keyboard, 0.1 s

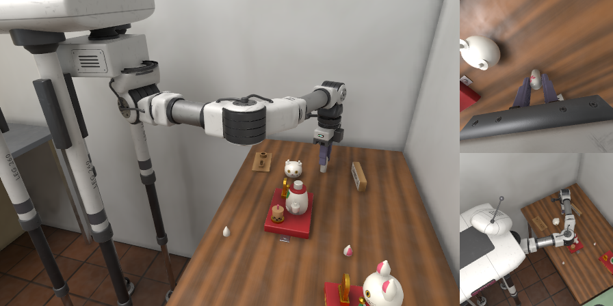R 292 486 849, 1 100 0, 61 0 79, 23. Base. Camera 531, -2 47 88, 100 4 0

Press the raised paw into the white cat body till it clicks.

> x15
